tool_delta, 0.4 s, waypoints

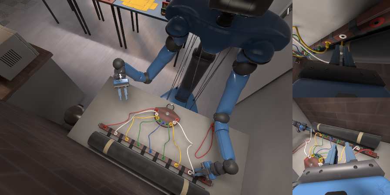R -155 775 365, 14 42 -89, -99 0 -16, 27. L 302 989 -67, -66 73 -17, 22 -3 -98, 14. Base. Camera 1080, -1 90 43, 100 1 0

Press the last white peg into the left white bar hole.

R500500499 L508502514500497497486 B500500500
